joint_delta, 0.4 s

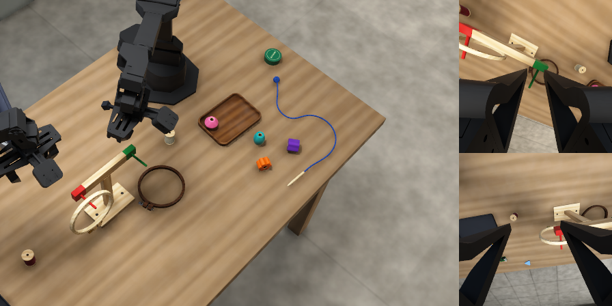R joints 60 27 39 3 114 59, 281 -65 289, -4 2 -100, -3 100 2, 66. L joints 48 8 72 7 99 79, 311 159 270, -7 -10 -99, -51 86 -5, 22. Camera 1015 -270 1522, -35 40 -85, 64 76 10

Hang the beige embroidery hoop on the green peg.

L507536475509461667501
